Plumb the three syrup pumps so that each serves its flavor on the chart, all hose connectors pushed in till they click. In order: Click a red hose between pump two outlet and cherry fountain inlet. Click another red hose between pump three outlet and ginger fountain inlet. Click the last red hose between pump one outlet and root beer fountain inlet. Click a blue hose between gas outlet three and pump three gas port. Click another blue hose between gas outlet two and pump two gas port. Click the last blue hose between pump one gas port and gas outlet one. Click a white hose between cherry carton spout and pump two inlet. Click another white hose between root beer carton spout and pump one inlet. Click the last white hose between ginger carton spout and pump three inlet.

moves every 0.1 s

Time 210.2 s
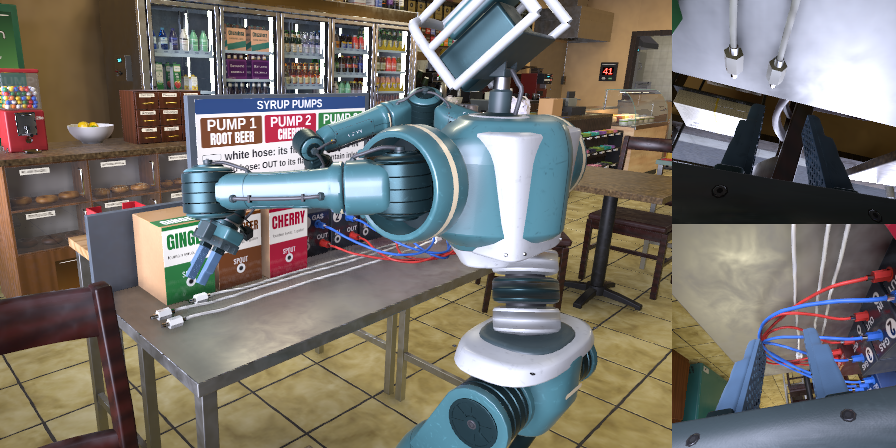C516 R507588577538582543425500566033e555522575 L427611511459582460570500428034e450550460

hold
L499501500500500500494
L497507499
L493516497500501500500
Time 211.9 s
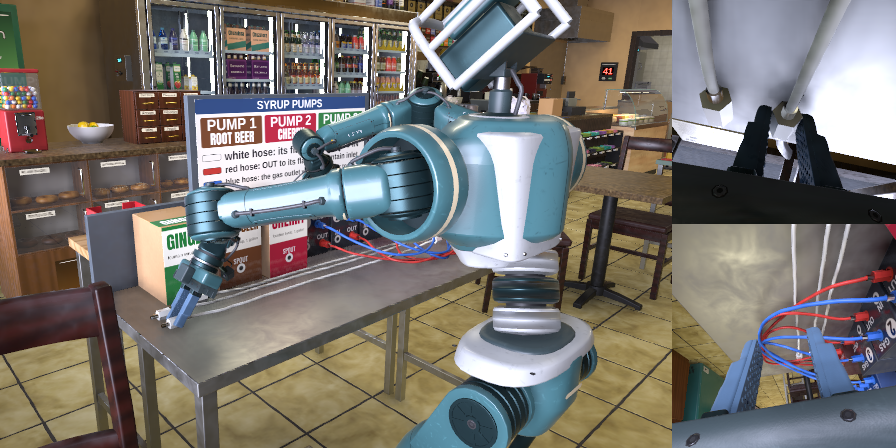C516 R506588577538582543425500566043e555522575 L416634505458582461568500427022e451559459

hold
hold
hold
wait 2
L500499500
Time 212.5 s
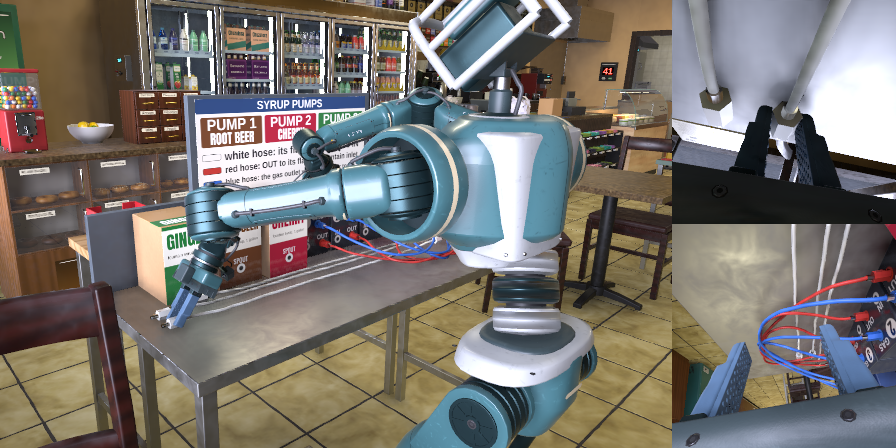C516 R506588577538582543425500566059e555522575 L416634505458582461568500427022e451559459

R498502499 L500492499
R496504497501501501500 L500483497
R492508494502502502500 L499469493499500501500
R487511492503503503500 L498456489497500503500
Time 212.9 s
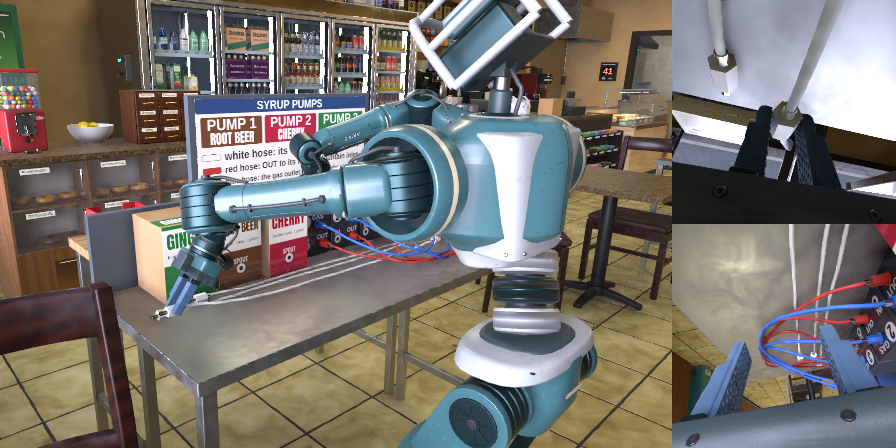C516 R504590576537582544426497567059e553523574 L415624503457581460568500427022e450556456

R483516490504504504500 L497449486496500504500
R482520488504504505500 L497448485496500504500
R483523489504504505500 L497448484496500504500
R484525491504504504500 L497448483495500504500
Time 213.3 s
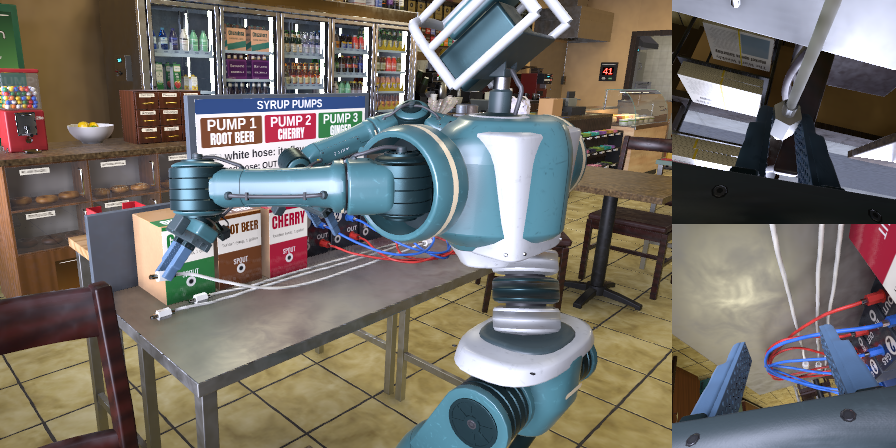C516 R496599571535581547431488572059e547529567 L414601497452576456568500426021e449546449

R487528492 L495449482495499505500e500472489
R490529493501500501500 L492451480495499505500e502463489
R492530494 L489452476495500505500e505459484
R493531495 L486455472495500505500e507465480
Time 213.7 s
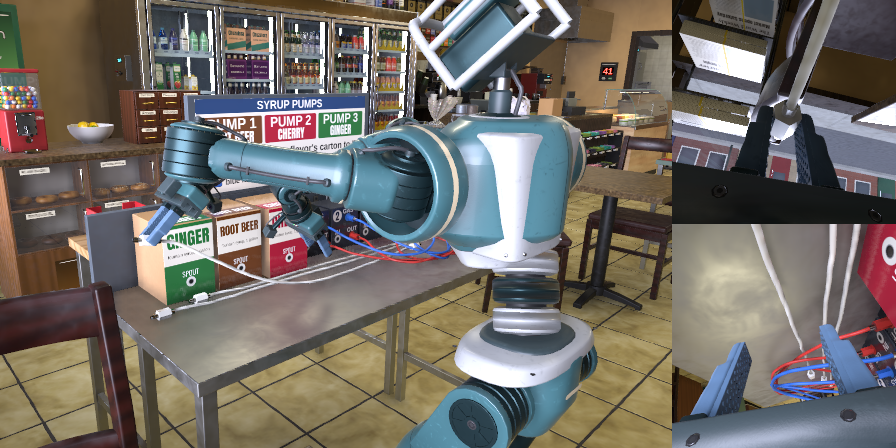C516 R492612568534581548432486572059e542539561 L410580487446568451568500426021e450532442

R493530496 L482458469495499505500e506478479
R494530496 L479462467496499504500e506487476
R495527496e496528490 L476464466496499504500
R496523497500500500500 L475466465496500505500
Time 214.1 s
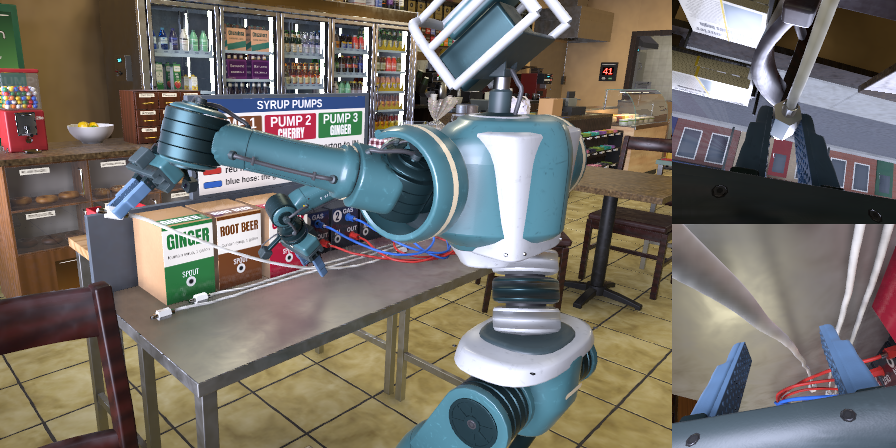C516 R490624566534581548432486572059e539550556 L401563473443562446569500427021e453524432

R498520499 L475468464496500505500
R499516500 L474470464496500504500
R500512500e501512498 L476474468497500504500
R500508500e503509500 L479479473497500503500
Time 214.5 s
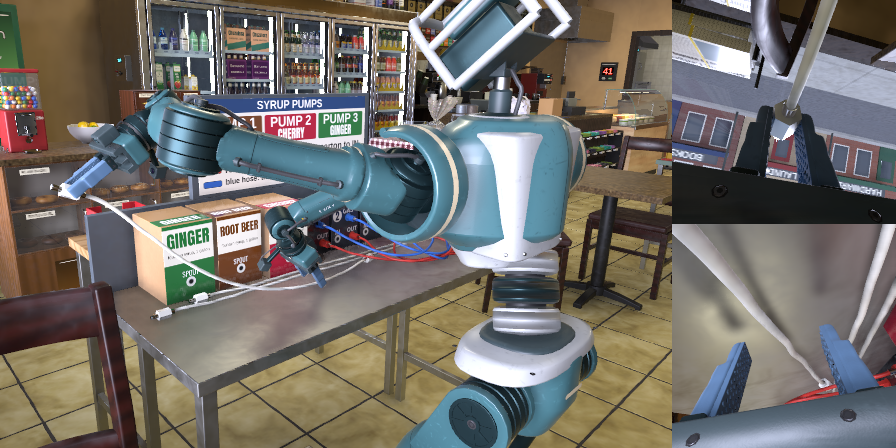C516 R489630566534581548432486572059e539556553 L391551458440556443568500427021e455524422

Re501505500 L481482475497500503500
L481482475498500503500
L481483475498500503500
R500500500 L481484475498500503500
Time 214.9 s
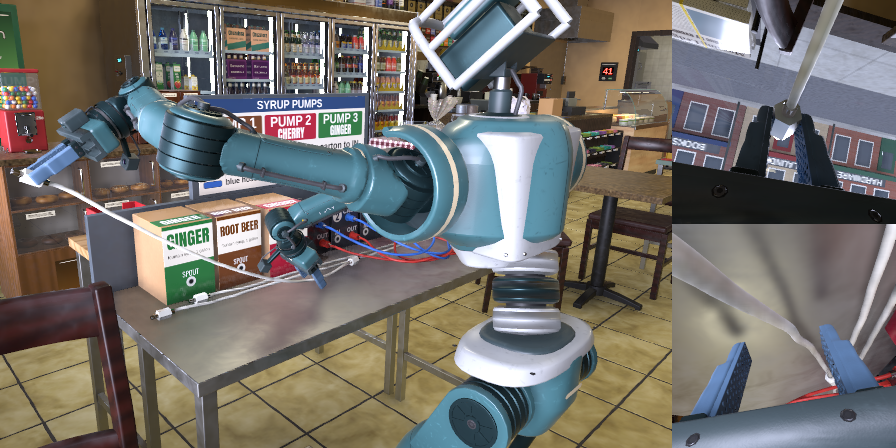C516 R489631566534581548432486572059e539558553 L383545448438553442569500427021e457525418

L481484475498500502500
L481485475498500502500
L485488480498500502500
L489491486499500502500
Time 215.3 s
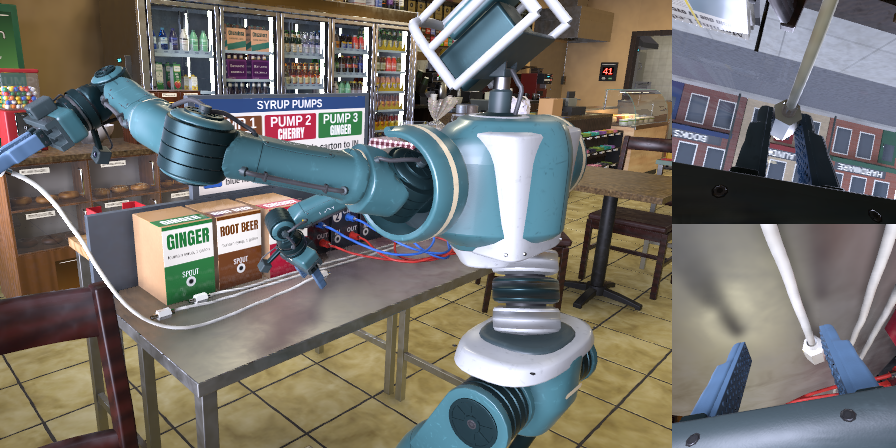C516 R489631566534581548432486572059e539558553 L375538438437549440569500427021e458525415

L494495493
L498498497
hold
hold
R501498505499499499468 L504500504
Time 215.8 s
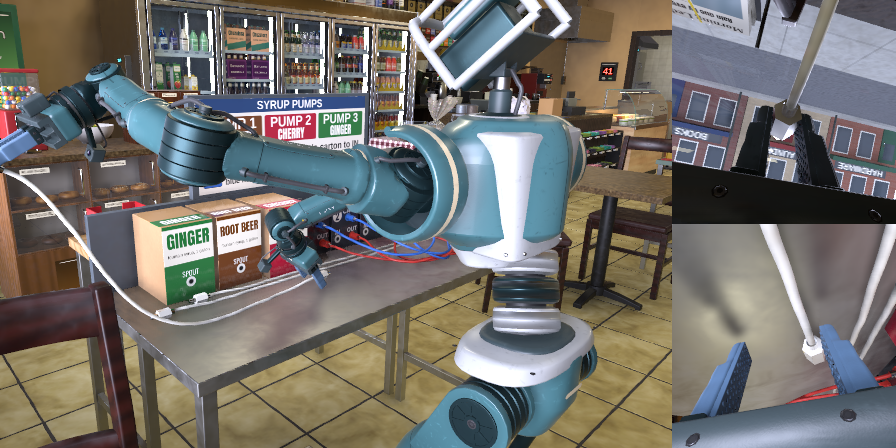C516 R489631566534581548432486572059e539558553 L374537436436548440569500427021e458526414

R502496511497497497500 L508500508
R503492519494495494500 L515500514
R505491525493494493500 L521500519
R507500524495495495500 L523500521
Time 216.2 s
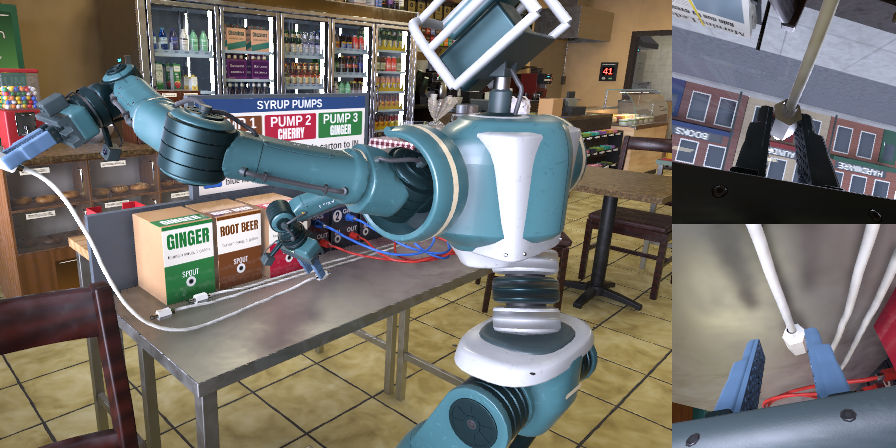C516 R490628572537582545427495569035e540556556 L379537441436548440568501427021e458525415

R508511518497498497500 L522500521
R508514512 L517501516
R506510507500500500500 L511501510
R503505502 L505500504
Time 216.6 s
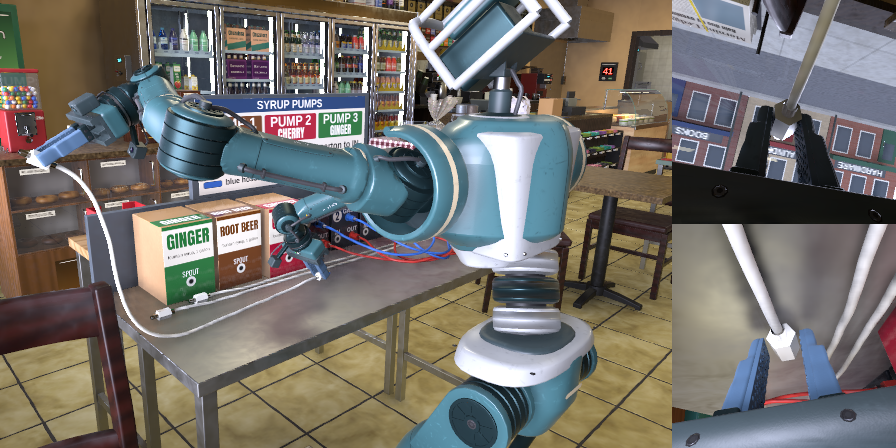C516 R493632579539582543425500567027e542559559 L387537449436548440569500427021e457524417

R500502500
hold
R500500500
hold
